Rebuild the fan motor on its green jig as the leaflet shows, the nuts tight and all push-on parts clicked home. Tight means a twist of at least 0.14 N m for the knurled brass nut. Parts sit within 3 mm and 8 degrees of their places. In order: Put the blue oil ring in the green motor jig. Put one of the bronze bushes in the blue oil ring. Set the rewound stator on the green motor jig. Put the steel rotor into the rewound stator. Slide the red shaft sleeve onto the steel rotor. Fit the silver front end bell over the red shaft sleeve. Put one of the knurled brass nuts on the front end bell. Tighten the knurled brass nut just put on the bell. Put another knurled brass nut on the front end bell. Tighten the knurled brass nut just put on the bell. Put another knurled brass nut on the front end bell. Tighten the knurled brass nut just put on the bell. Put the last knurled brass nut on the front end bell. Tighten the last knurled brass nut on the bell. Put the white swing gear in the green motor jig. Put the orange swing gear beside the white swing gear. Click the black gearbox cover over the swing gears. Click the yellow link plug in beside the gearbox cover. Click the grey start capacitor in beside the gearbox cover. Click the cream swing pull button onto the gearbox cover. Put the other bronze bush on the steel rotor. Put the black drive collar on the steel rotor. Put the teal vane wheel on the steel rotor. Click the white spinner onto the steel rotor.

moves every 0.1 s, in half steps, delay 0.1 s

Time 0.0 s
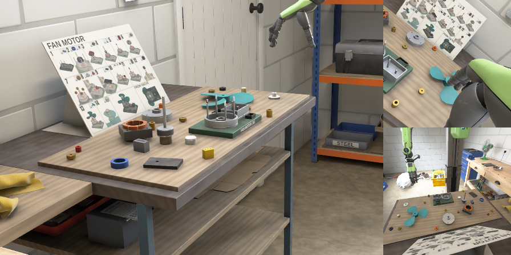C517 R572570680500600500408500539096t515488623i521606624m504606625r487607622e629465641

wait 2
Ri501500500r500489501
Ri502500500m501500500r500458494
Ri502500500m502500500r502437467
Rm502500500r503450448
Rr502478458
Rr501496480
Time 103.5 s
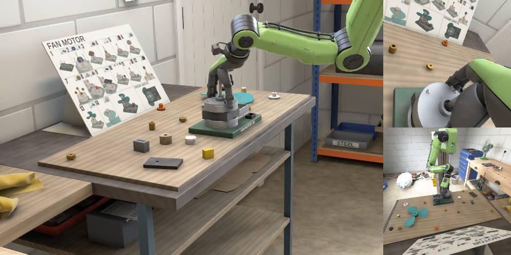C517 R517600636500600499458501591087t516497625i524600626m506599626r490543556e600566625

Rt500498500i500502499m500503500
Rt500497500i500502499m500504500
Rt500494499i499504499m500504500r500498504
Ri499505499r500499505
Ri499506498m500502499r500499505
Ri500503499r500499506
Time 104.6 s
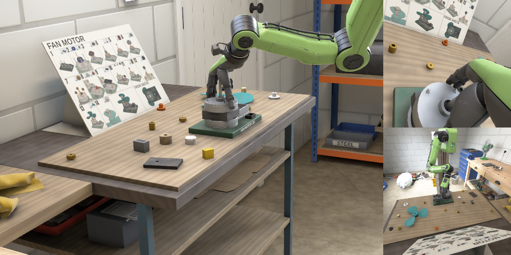C517 R517600636500600499458501591096t515489623i524605624m506605625r490540566e600567625

R500438498500518500500
R498416500502520502500
R500414500504514503500
R502420500508498501500
R502434498512482502500
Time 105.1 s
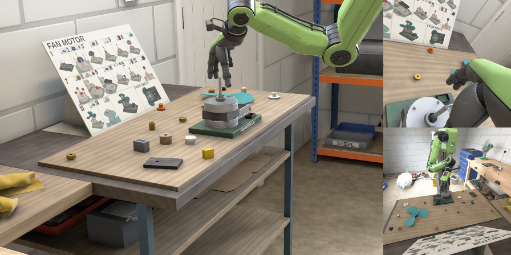C517 R517581636498600502468497595096t515489623i524605624m506605625r490540566e593563628

R502462498510484502500
R502486500
hold
hold
hold
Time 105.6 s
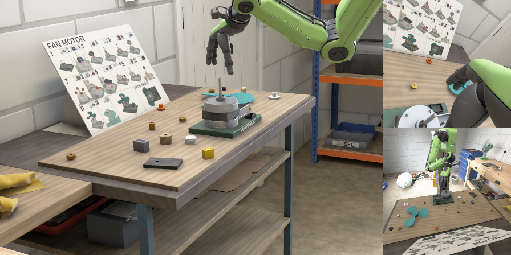C517 R517576636497600506461493592096t515489623i524605624m506605625r490540566e593561630

Ri498500500m500494500
Ri496500500m498468494
Rt500499500i493500500m499445473
Ri493500500m500450457
Rm503473461
hold
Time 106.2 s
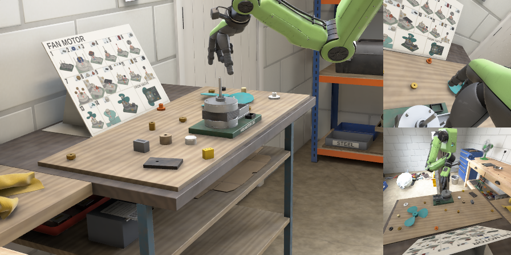C517 R517576636497600506462493592073t515488623i516605624m506547590r490540566e593561630

Rm500498493
Rm500500495
hold
R498500498500498500500t500506502i500498501
R483494493500492500500t500515501i500489501
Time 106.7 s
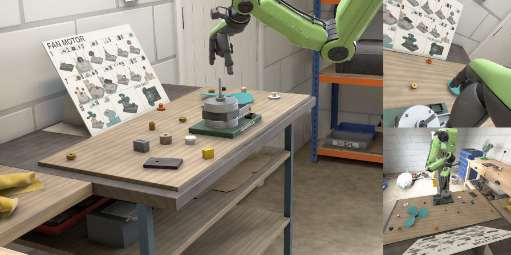C517 R517576636497600506462493592071t516488623i515604624m506544575r490540566e593561630

R461488488498484500500t500515500i500488501
R440490481498476500500i500488496
R427500477498470500500t499507494i499490489
R421510474498468500500t500511487i500488483
R419520473498468500500t500511484i501490486
